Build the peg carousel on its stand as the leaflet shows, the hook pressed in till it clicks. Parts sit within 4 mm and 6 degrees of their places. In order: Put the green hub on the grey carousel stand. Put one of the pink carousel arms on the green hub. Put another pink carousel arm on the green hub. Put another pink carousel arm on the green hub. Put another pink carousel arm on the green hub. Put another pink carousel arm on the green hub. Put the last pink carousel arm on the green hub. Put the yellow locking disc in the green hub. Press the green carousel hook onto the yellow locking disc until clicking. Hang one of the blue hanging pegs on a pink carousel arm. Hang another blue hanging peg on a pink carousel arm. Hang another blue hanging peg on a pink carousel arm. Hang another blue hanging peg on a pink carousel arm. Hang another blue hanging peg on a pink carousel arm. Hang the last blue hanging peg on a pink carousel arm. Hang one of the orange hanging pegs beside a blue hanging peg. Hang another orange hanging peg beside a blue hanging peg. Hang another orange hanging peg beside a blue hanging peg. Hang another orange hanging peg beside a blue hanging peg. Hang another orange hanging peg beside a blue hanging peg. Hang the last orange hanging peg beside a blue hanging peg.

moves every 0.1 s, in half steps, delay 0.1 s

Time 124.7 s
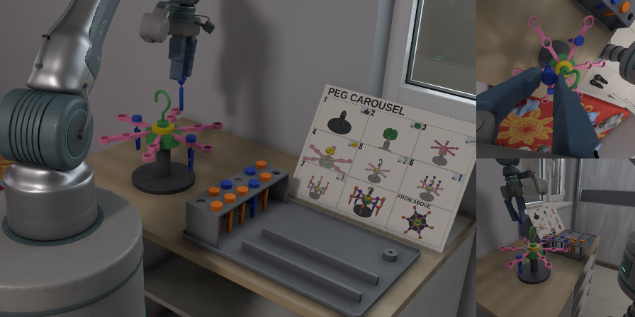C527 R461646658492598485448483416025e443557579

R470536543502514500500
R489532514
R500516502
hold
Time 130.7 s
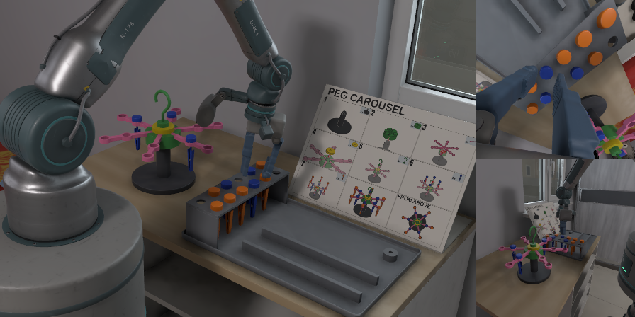C527 R511684594486599501401486510033e477547551

R500528498
R500516498
hold
hold
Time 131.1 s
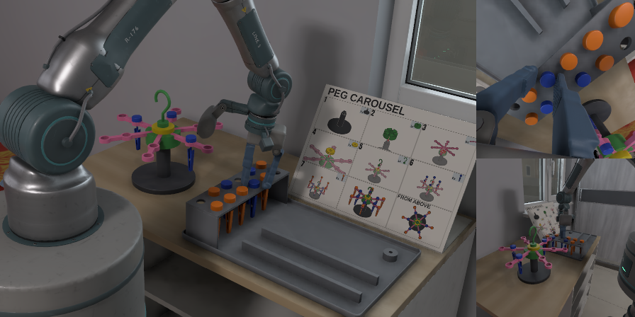C527 R512689594486599501401486510032e478549552

R496498499500500500490
hold
hold
R498498500
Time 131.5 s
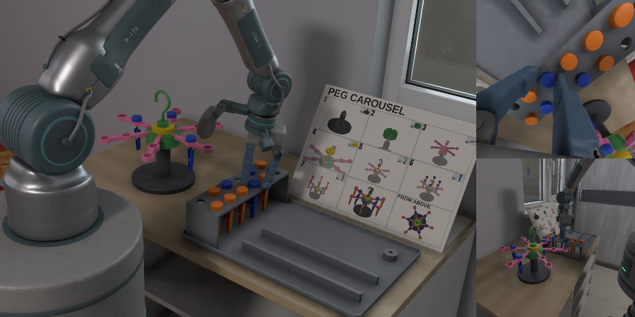C527 R512689594487599501401486510025e478549552

R498494500
R498466500
R498434500
R498406498
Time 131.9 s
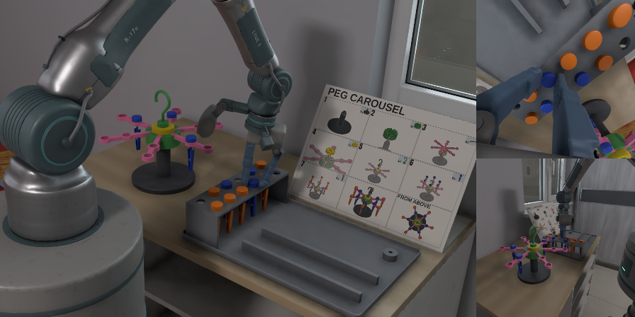C527 R512685594486599501401486510024e476546550

R496394497
R498390500
R493394503500502502500
R474416512500514502500
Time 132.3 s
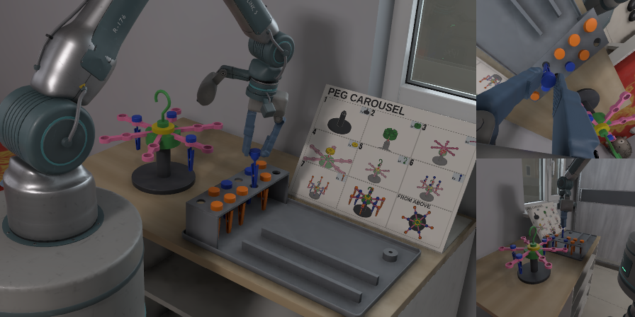C527 R512663594487599502401486510024e467535542

R445438525500528502500
R409454543500546502500
R384462557500560502500
R371468561500566500500
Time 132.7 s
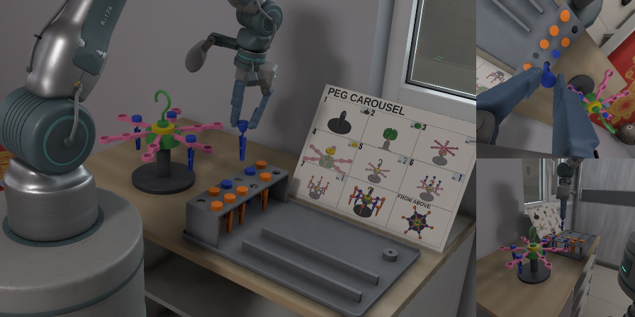C527 R498650600486599505407485535024e455528539

R367476562500566502500
R367484564502568502500
R371490563504566503500
R380500556504560501500
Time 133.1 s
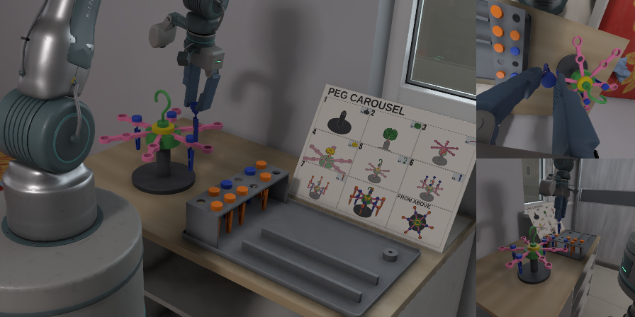C527 R470646614490599511435485575024e441524539

R398512547502548500500
R436528531502528502500
R471536515
R493526503
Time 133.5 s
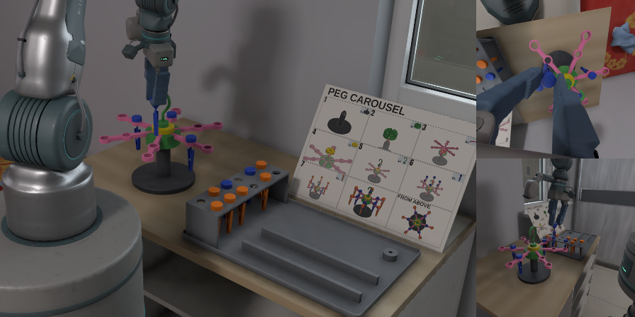C527 R452650622493599515459484590024e436525544

R498508498502500500500
hold
hold
hold
